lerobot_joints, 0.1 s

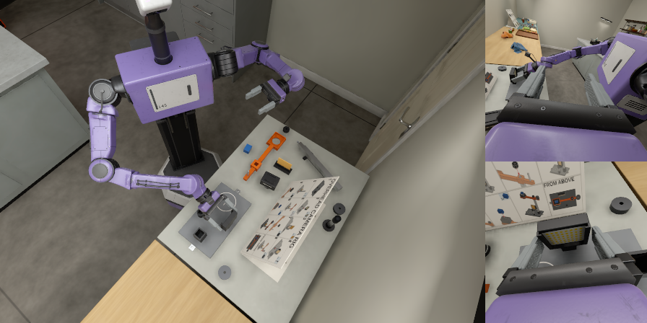R joints 57 26 98 92 -1 50 47, 616 29 77, 74 42 -53, 49 -87 0, 94. L joints 126 132 66 134 130 91 -91, 299 280 356, 20 -98 -7, -97 -21 9, 77. Torso joints 826. Base. Camera 905 -89 1166, -42 24 -88, 40 91 5
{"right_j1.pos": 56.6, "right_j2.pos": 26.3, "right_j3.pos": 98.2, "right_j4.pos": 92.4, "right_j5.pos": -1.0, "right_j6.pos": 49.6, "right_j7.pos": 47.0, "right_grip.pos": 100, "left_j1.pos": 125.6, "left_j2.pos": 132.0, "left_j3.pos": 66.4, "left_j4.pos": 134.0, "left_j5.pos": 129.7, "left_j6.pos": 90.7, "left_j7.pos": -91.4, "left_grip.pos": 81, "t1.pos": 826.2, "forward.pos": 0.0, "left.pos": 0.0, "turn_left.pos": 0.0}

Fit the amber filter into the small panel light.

{"right_j1.pos": 58.6, "right_j2.pos": 32.7, "right_j3.pos": 97.4, "right_j4.pos": 102.7, "right_j5.pos": 0.8, "right_j6.pos": 56.1, "right_j7.pos": 45.4, "right_grip.pos": 100, "left_j1.pos": 124.9, "left_j2.pos": 132.2, "left_j3.pos": 70.4, "left_j4.pos": 134.1, "left_j5.pos": 130.1, "left_j6.pos": 86.1, "left_j7.pos": -81.1, "left_grip.pos": 39, "t1.pos": 826.3, "forward.pos": 0.0, "left.pos": 0.0, "turn_left.pos": 0.0}
